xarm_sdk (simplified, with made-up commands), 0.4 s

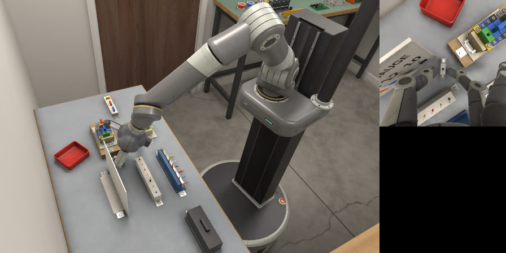R 680 -141 947, 27 -26 -93, -75 -67 -3, 20, tips 0 -23 176, 30 125 157, 0 20 178, -30 124 157. Camera 983 539 1831, -49 -53 -70, -79 61 9
arm.set_servo_cartesian([679.8, -140.8, 947.3, -177.9, -22.0, -49.0])
arm.set_gripper_position(114)
arm.move_thumb(0.0, -23.2, 176.0)
arm.move_index(30.3, 124.8, 156.8)
arm.move_middle(0.0, 20.5, 177.7)
arm.move_ring(-30.3, 124.4, 156.9)

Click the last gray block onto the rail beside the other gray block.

arm.set_servo_cartesian([679.9, -140.7, 944.2, -177.8, -22.0, -49.0])
arm.set_gripper_position(0)
arm.move_thumb(0.0, -14.7, 175.9)
arm.move_index(30.3, 124.9, 156.7)
arm.move_middle(0.0, 12.7, 178.2)
arm.move_ring(-30.3, 124.7, 156.6)
